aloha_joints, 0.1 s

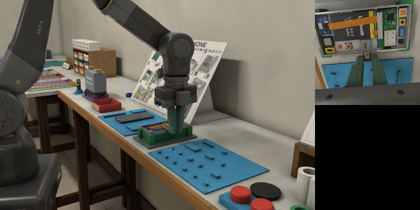R joints -10 31 95 0 54 -103, 506 12 41, 1 0 -100, 92 39 0, 13. Torso joints 345. Camera 340 -779 333, 14 95 -27, 99 -14 0
[-0.174, 0.536, 1.661, -0.001, 0.938, -1.796, 0.11, 0.345]

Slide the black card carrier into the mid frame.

[-0.179, 0.535, 1.661, 0.003, 0.942, -1.794, 0.09, 0.345]
